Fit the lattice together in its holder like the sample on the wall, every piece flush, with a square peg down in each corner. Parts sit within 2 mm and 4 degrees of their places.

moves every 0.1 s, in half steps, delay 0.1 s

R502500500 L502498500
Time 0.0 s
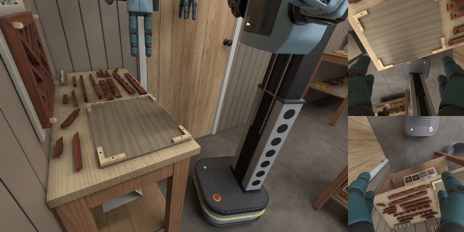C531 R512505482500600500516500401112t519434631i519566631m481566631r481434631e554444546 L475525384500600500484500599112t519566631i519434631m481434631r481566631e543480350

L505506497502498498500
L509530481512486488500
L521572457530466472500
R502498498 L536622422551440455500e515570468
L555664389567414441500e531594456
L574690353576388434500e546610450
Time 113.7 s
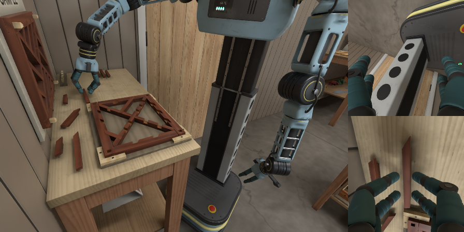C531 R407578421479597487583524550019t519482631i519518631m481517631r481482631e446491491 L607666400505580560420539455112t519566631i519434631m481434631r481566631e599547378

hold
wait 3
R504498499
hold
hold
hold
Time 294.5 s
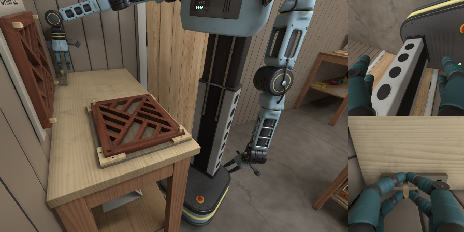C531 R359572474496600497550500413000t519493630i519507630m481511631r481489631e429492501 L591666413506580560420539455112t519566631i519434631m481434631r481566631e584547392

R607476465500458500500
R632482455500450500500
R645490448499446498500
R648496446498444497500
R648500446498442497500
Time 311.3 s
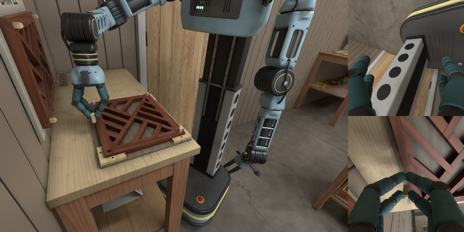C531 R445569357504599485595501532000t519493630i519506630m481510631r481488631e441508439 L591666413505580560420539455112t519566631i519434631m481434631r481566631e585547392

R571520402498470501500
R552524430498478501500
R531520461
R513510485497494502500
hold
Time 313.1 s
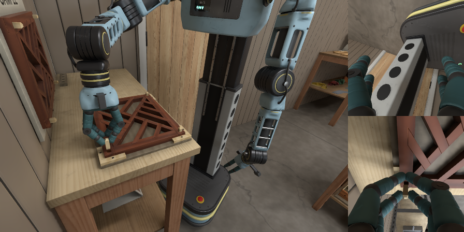C531 R457573340506599485587502549000t519493630i519506630m481510631r481488631e456507424 L592666413505580560420539455112t519566631i519434631m481434631r481566631e585547392

R500514503
R501514502
R500514503
R500512503
R500510503
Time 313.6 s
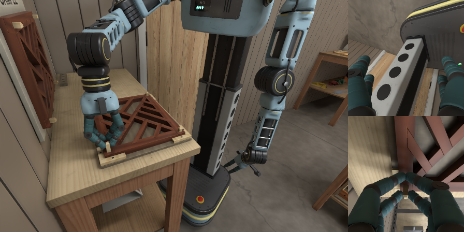C531 R457577340506599485588502548000t519493630i519506630m481510631r481488631e457508423 L592666413505580560420539455112t519566631i519434631m481434631r481566631e585547392

hold
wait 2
Rt500503499i500495498m500492497r500508497
Rt500500499i500499499m500495498r500505498
Rt500495500i500505500m500501499r500500499
Rt500491501i500510501m500506500r500496500
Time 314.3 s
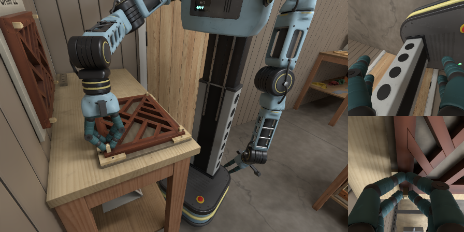C531 R457578340506599485588502548000t519492630i519506630m481510631r481488631e457508423 L592666413505580560420539455112t519566631i519434631m481434631r481566631e585547392

Rm500506500r500496500
R501500504t500494501i500509501m500506500r500496500
Rt500498500i500507501m500503500r500498500
Ri500502501m500501500
R500496503
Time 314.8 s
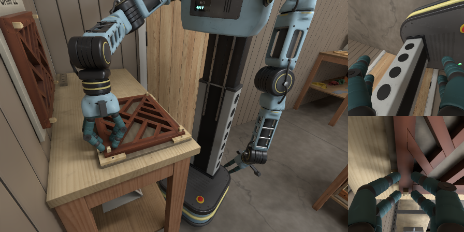C531 R457578340506599485588502548017t519484631i519517631m481517631r481484631e457508423 L592666413505580560420539455112t519566631i519434631m481434631r481566631e585547392

R501486502i500499500
R501476502t500505500i500494500m500495500r500505500
R500470503502500499500
R500472503503500498500i500494500m500495500r500505500
Rt500505500i500494500m500495500r500505500
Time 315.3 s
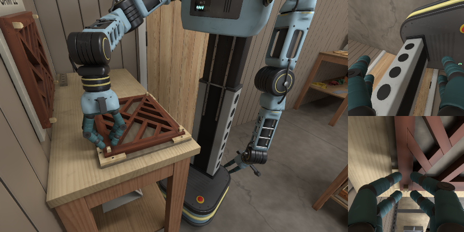C531 R457575340506599485588502548008t519488631i519512631m481513631r481487631e456507423 L592666413505580560420539455112t519566631i519434631m481434631r481566631e585547392

R501494502t500505500i500494500m500495500r500505500
R500504503i500494500m500495500r500505500
R500510503t500505500m500495500r500505500
R500512503t500502500i500496499m500497499r500503499
R500510503t500506497i500490495m500491496r500508496
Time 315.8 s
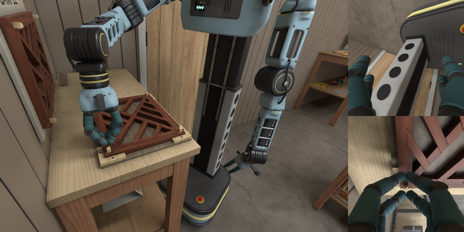C531 R457574339507599486588500548000t519493631i519507632m481507631r481493631e457507423 L592666413505580560420539455112t519566631i519434631m481434631r481566631e585547392

R500510503t500504498i500492497m500494497r500506497
R501510502
Rt500504499m500495498r500505498
hold
Rt500504498i500494497
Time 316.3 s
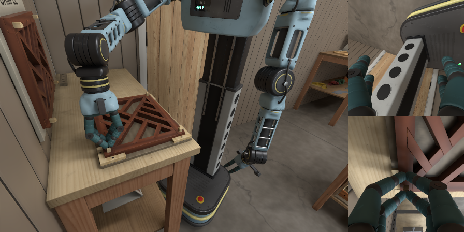C531 R457576339507599486588500548000t519494631i519506632m481506631r481494630e458507422 L592666413505580560420539455112t519566631i519434631m481434631r481566631e585547392

Rm500496498r500504498
Rt500503498
Rm500497498r500502498
R501494504i500495497m500497498
R501486504
R500476503t500501499i500497498m500500499r500500499
R500468503502500499500t500496500i500503500m500506501r500494501
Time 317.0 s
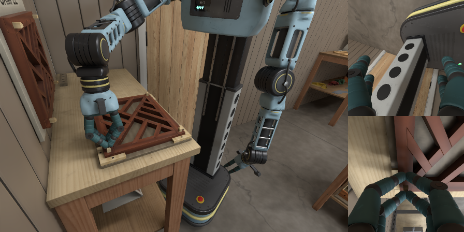C531 R457576339507599486588500548000t519493631i519506631m481506630r481494630e457507423 L592666413505580560420539455112t519566631i519434631m481434631r481566631e585547392

R503458510t500489500i500511500m500513501r500488501
R506446528503500500500t500488500i500513500m500514501r500486501e459486522
R515432555504500502500t500488500i500514500m500513500r500487500 Le493500498
R524418590505500504500m500508500r500492500
R532414619508498504500t500493500i500509500m500507500r500493500
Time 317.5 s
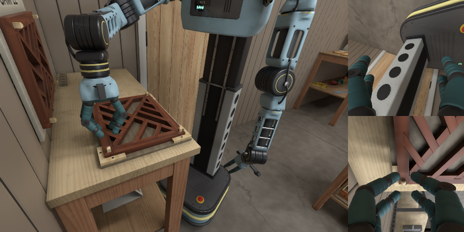C531 R458567342507599487588500548019t519481631i519517631m481519631r481481631e451505426 L592666413505580560420539455112t519566631i519434631m481434631r481566631e585547393

R535416637510498503500i500505500
R538424643511498501500t500494500i500507500m500506500r500494500
R539432645512500503500
R539440642512500503500t500494500i500507500m500507500r500494500
R539448642512500503500m500505500
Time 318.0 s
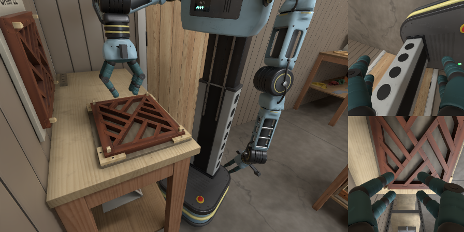C531 R465550368504600491588501548038t519473631i519527631m481527631r481473631e436504444 L591666413505580560420539455112t519566631i519434631m481434631r481566631e584547392

R539458642512500503500t500494500i500506500m500506500r500494500
R538468640512500503500e472486568
R534486625512500503500t500493500i500507500m500506500r500493500e477482558
R528502598i500505500m500505500e483486546 Le500500500
R519512564
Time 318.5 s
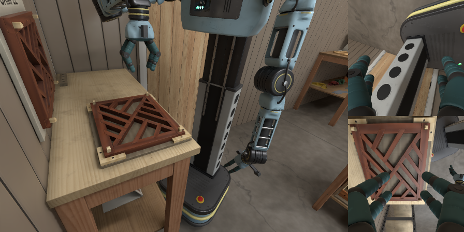C531 R473542397500600497588501548052t519465631i519534631m481534631r481466631e429502459 L592666413506580560420539455112t519566631i519434631m481434631r481566631e585547392

hold
R505506514504500499500
hold
hold
hold
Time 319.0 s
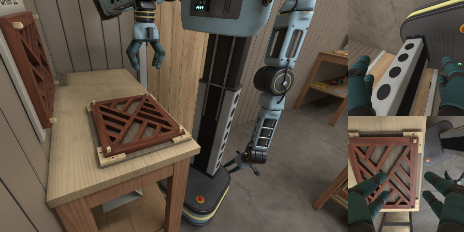C531 R475544405500600500588500548059t519462631i519538631m481538631r481462631e428502463 L591666413505580560420539455112t519566631i519434631m481434631r481566631e584547392

hold
hold
hold
hold
hold
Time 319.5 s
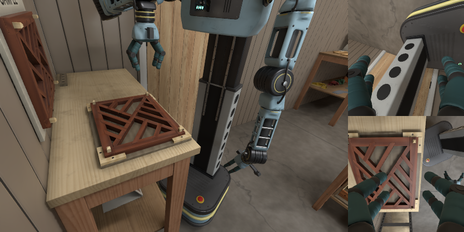C531 R475544405500600500588500548059t519462631i519538631m481538631r481462631e428502463 L591666413505580560420539455112t519566631i519434631m481434631r481566631e584547392

hold
hold
hold
hold
hold
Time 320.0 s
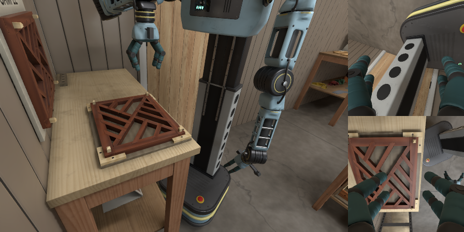C531 R475544405500600500588500548059t519462631i519538631m481538631r481462631e428502463 L591666413505580560420539455112t519566631i519434631m481434631r481566631e584547392

done
